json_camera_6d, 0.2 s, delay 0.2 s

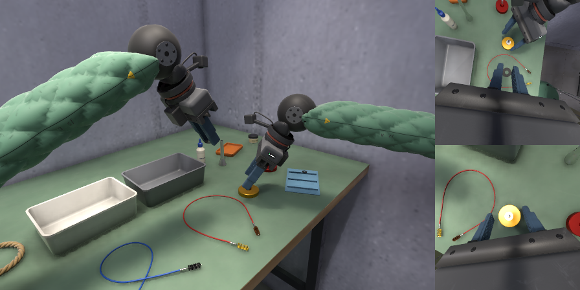R 83 86 708, -49 77 41, 20 -36 91, 62. L -17 -18 582, 42 66 62, 65 25 -72, 19. Camera 387, -4 -93 -36
{"right": {"position": [0.083, 0.086, 0.708], "rotation": [-0.852, -0.523, -0.023, 0.195, -0.359, 0.913], "gripper": 0.062}, "left": {"position": [-0.017, -0.018, 0.582], "rotation": [0.632, -0.704, 0.324, 0.650, 0.253, -0.717], "gripper": 0.019}}

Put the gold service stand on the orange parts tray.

{"right": {"position": [0.087, 0.092, 0.710], "rotation": [-0.690, -0.712, -0.133, 0.193, -0.359, 0.913], "gripper": 0.070}, "left": {"position": [-0.017, -0.018, 0.582], "rotation": [0.632, -0.704, 0.324, 0.650, 0.253, -0.716], "gripper": 0.017}}
